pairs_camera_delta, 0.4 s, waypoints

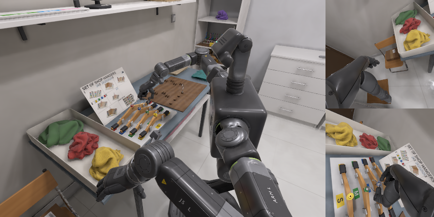R -107 -55 1152, 0 82 58, -99 10 -13, 10, tips 18 29 106, 17 64 108, 6 44 74, -10 40 66, -21 39 60. L -118 253 535, 0 82 57, 98 10 -15, 96, tips 15 12 123, 21 -106 124, 4 -106 125, -13 -107 122, -28 -104 102. Base. Camera 806, 0 -82 -57

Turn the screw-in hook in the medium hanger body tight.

R: position x=-3 y=+1 z=-1 rotation rx=-0.4 ry=-29.7 rz=-20.5 grip=-1 thumb thumb_x=+0 thumb_y=+0 thumb_z=+0 index index_x=+0 index_y=+0 index_z=+0 middle middle_x=+0 middle_y=+0 middle_z=+0 little little_x=+0 little_y=+0 little_z=+0 | L: position x=-1 y=+1 z=+0 rotation rx=-0.2 ry=+0.0 rz=+0.1 | base forward=+0 left=+1 turn_left=+0.0
